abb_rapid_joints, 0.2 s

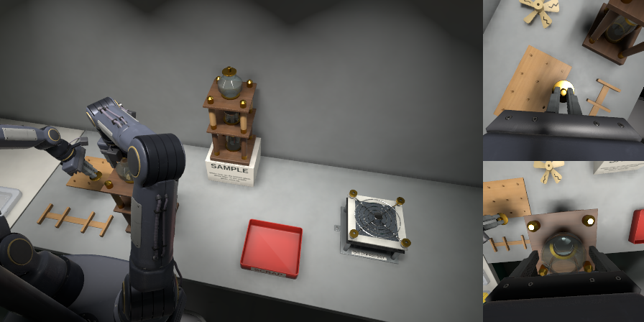R joints -26 33 18 89 -25 75 53, 414 20 1126, 0 0 -100, -1 -100 0, 100. L joints 23 34 7 100 -5 38 -82, 486 267 941, 13 -32 -94, -93 -38 0, 13. Torso joints 585. Base. Camera -118 -473 1887, 63 15 -77, 21 -98 -2
T_ROB_R: MoveAbsJ [-26.1,33.2,18.1,88.7,-25.5,74.9,53.1], vmax, fine, tool0;
T_ROB_R: g_MoveTo 100.3;
T_ROB_L: MoveAbsJ [22.6,34.4,7.3,100.3,-5.2,38.0,-82.2], vmax, fine, tool0;
T_ROB_L: g_MoveTo 12.7;
Set_torso [585.5];
Set_base [0.0,0.0,0.0];

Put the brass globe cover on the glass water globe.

T_ROB_R: MoveAbsJ [-27.4,31.4,18.7,83.8,-24.1,81.5,51.9], vmax, fine, tool0;
T_ROB_L: MoveAbsJ [16.6,28.4,5.8,103.8,-5.1,39.2,-73.4], vmax, fine, tool0;
T_ROB_L: g_MoveTo 0.0;
Set_base [0.2,0.0,0.0];
